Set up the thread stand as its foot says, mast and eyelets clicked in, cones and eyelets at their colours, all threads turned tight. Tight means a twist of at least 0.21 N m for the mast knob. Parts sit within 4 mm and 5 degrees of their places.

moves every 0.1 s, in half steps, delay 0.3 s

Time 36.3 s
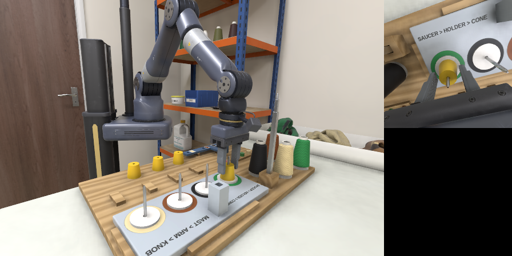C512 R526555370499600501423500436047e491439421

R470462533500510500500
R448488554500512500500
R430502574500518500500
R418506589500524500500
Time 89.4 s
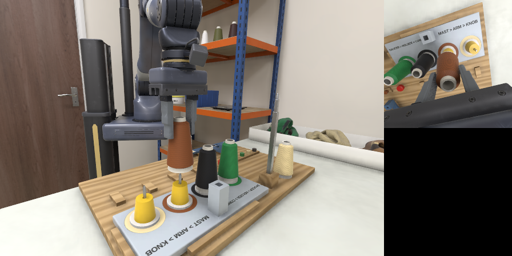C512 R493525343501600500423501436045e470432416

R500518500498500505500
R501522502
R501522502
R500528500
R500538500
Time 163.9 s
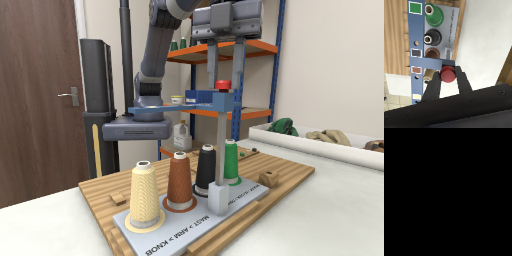C512 R514500335500600500579500439031e480441412

R501498502499610498500
R501498502499610498500
R500498500500608500500
R500498500500608500500
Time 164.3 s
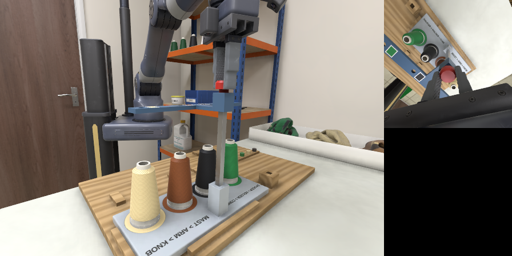C512 R514500335500600500508500400031e480440413

R501498502498608501500
R501498502498610501500
R500498500500608500500
R500496500500610500500
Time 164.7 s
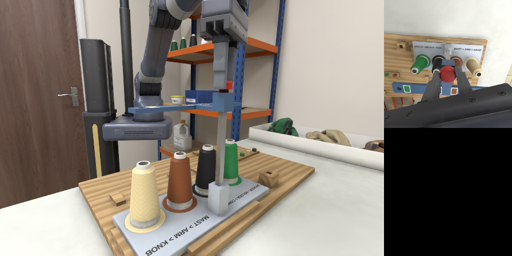C512 R514500335500600500433500426031e480441412

R500496500498610501500
R500496500498608501500
R500496500498608501500
R500496500498608501500
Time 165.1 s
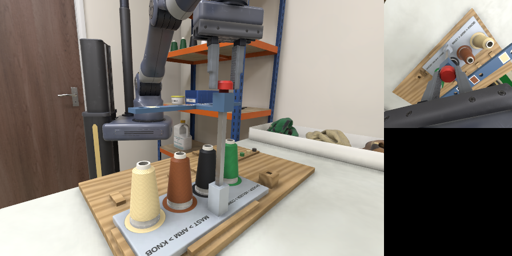C512 R514500335500600500400500499031e480441412

R498496501498608501500
R498496501500610500500
R500496500500610500500
R501496502500608500500
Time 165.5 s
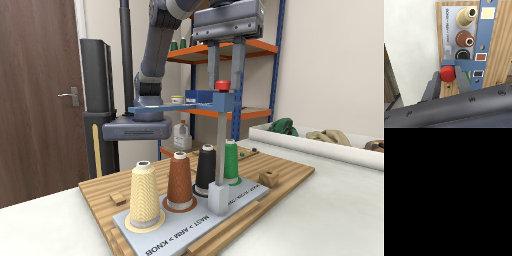C512 R514500335500600500430500572031e479440413

R499496503500608500500
R499496503500610500500
R499498503500464500500
hold
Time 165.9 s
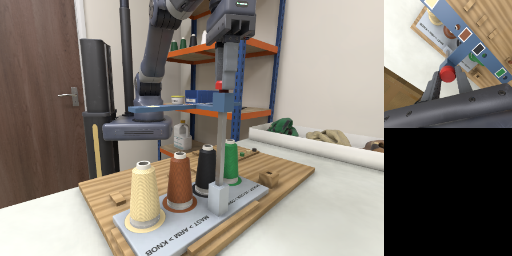C512 R514500335500600500504500600031e479440412

hold
hold
hold
R501500502500502500490
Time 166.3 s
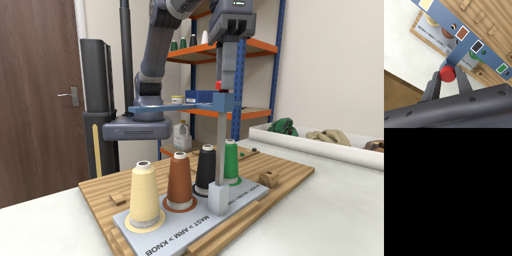C512 R514500335500600500489500599031e479440412

R501500502500506500500
R501500502500510500500
R501500502500512500500
hold
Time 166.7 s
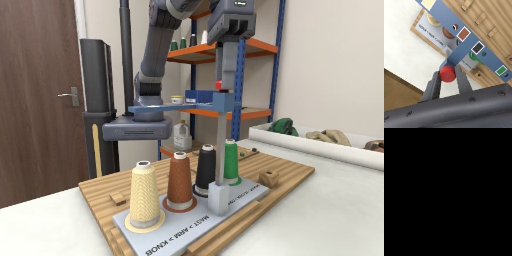C512 R514500335500600500490500600030e480441412

hold
R499500503500504500500
R499500503500508500500
R501500502500510500500
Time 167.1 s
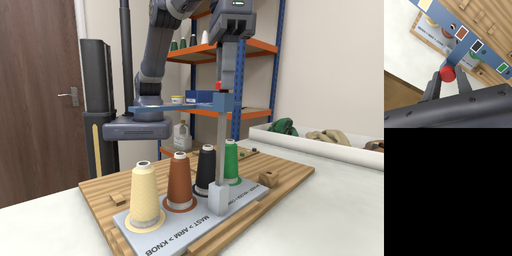C512 R514500335500600500495500600030e480441412

R501500502500508500500
hold
R501500502500504500500
hold
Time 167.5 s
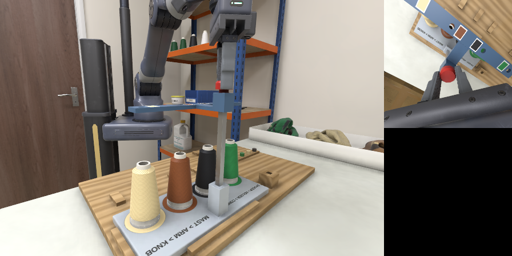C512 R514500335500600500499500600030e480440413

hold
R499500503500502500513
hold
hold
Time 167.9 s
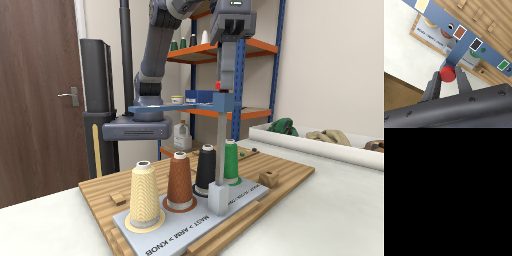C512 R514500335500600500500500600030e480440413

hold
R501488502
R501472502
R500454506500496500500
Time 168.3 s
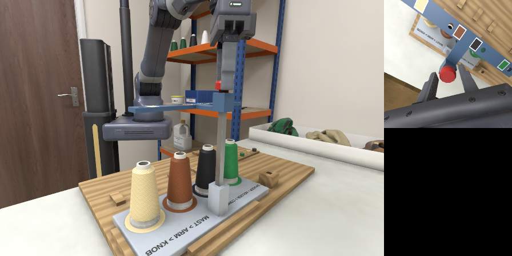C512 R514501335500600500501500600043e479440413

R502440510500490500500
R512452525500484500487
R524480546500478500500
R538508571500470500500
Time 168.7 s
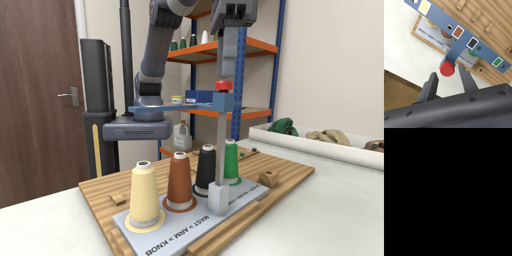C512 R514492336500600500497500600043e480440413

R550524592500458500500
R555532605500448500500
R556536607499442498500
R558540606499438498500
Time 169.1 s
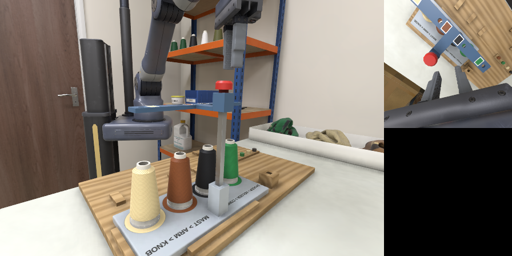C512 R522492350500600500474500597030e481430424

R557542605502434499500
R554548603502430499500
R553552600500430500500
R552558598500430500500
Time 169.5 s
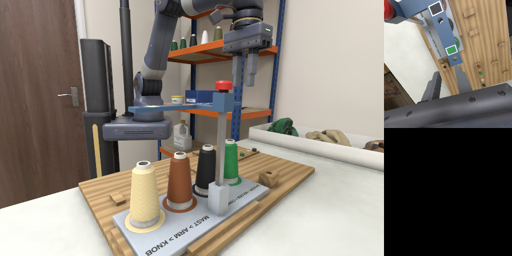C512 R535501373500600500433500574030e483422437

R551564594500428500500
R550568592502428499500
R550572592502430499500
R547576589500434500500
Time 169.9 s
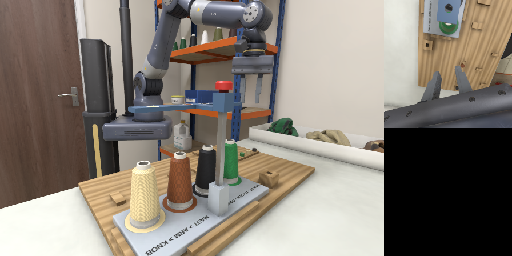C512 R547514395500600499404500529030e488420445

R545578585500436500500
R545578584501440497500
R545580584501444497500
R541580581500452500500
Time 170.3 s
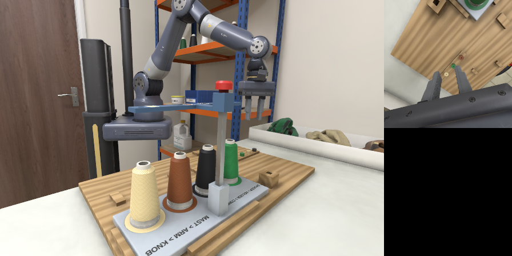C512 R557531414500600500403499477030e498424450

R540580577500460500500
R531566559502470499500
R517548534502482499500
R508530514499492498500
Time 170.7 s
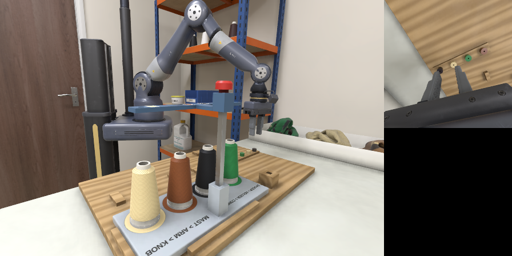C512 R567549432500600500418500443030e510432455

hold
R498500501
hold
hold
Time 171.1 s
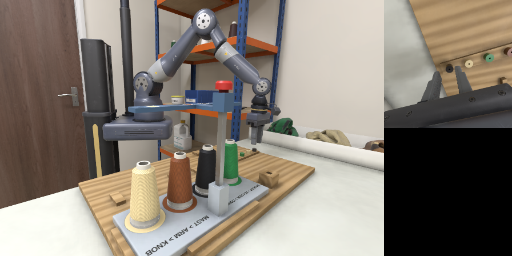C512 R570556437500600500423500436030e515436456

hold
hold
R497498499
hold
R499498498
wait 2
R494516502
R491532504503500501500
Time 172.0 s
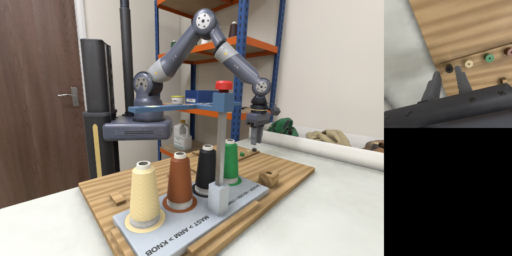C512 R570556436500600500423500436030e515436456

R491534504
R496528500500500500500
R498518501
R498506501
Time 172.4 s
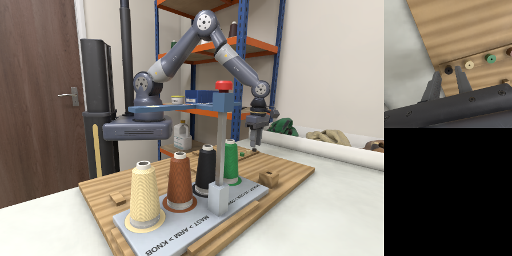C512 R569561437500600501423500436030e517439455

hold
R497498499500500500470
hold
hold
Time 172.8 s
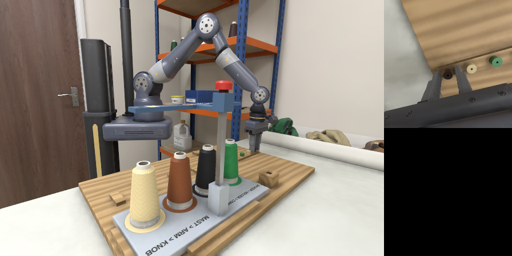C512 R568564437500600501423500436030e518440455

hold
hold
hold
hold
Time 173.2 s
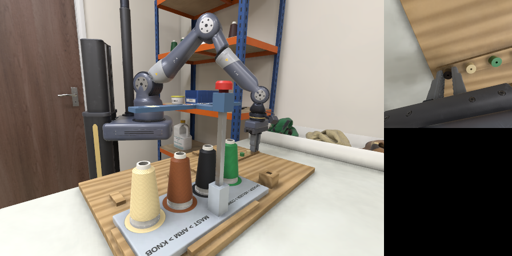C512 R568564437499600501423500436017e518440455

hold
R500480500
R497458499
R489432487
R477414473
R458410447
R442420428
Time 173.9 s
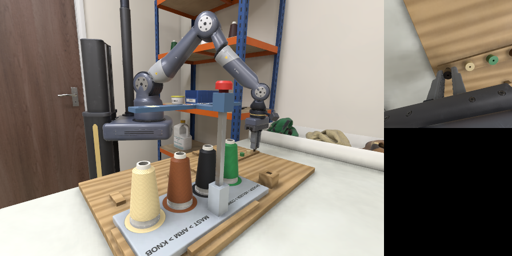C512 R568558437500600500423500436017e514435456

R431424419500500500500
R429426420
R427428421
R426428419
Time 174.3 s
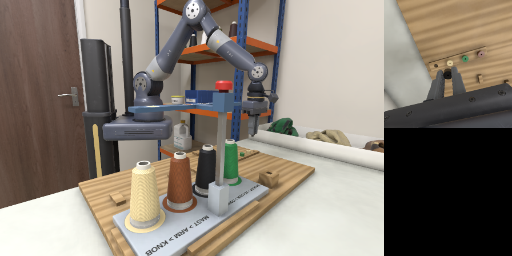C512 R558540424500600501423500436017e500424452

R424426420
R425426422
R428430423
R429432420
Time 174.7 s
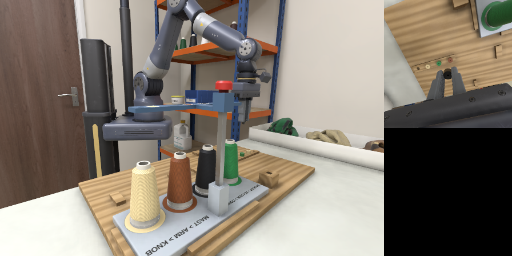C512 R542524406500600501423501436017e486417449

R431432415498500501500
R432436412
R436444407
R441456403
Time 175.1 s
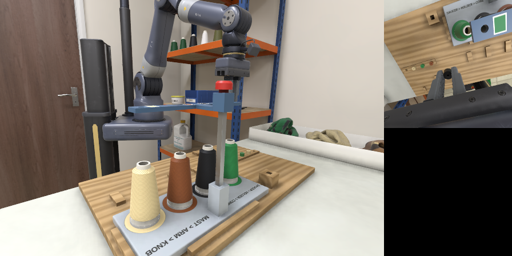C512 R527508389500600501423500436017e476415446

R454480402
R468506410
R482526441
R492534473
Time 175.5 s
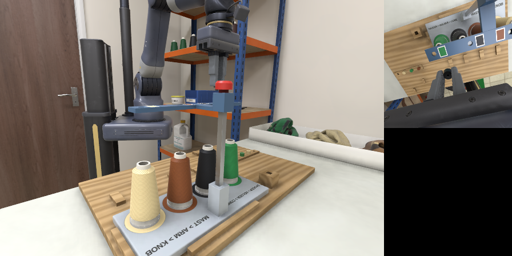C512 R513497368500600500423500436017e473418436

R498522494
hold
hold
hold
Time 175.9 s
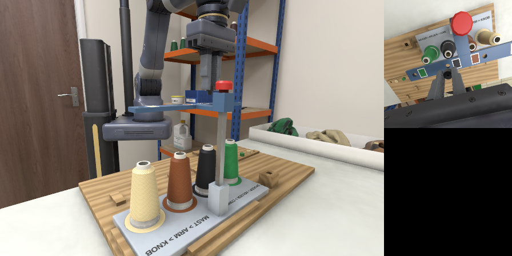C512 R510503357500600500423500436017e474423430

R501500502
hold
R501500504
R501500504
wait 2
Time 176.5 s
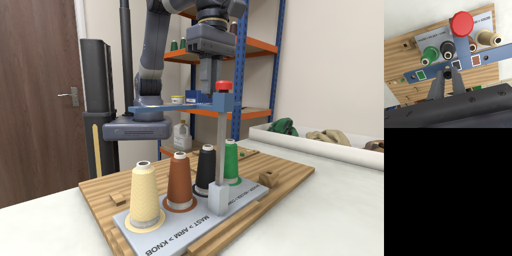C512 R510503357500600500423500436017e474423430

R501502502
R501506502
R500508500
R498508501
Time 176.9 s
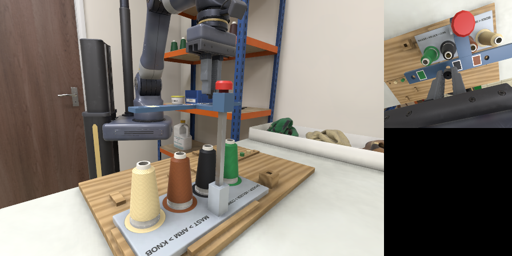C512 R510503357500600500423500436017e474423430

R498508501
R500508500
R501508502
R499508503
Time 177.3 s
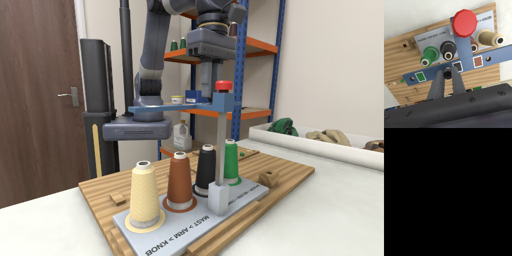C512 R510505357500600500423500436017e474423429

R499506503
hold
hold
hold
